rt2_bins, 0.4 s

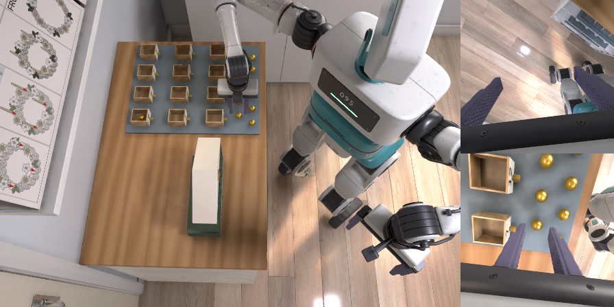R 285 -297 916, 0 0 -100, -75 66 0, 40. L 377 315 1183, 0 0 -100, 0 -100 0, 128. Base. Camera 709 231 2126, -22 -32 -92, -77 64 -3

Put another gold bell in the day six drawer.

0 128 128 107 128 128 128 175 128 128 128 128 128 128 0 128 128 128
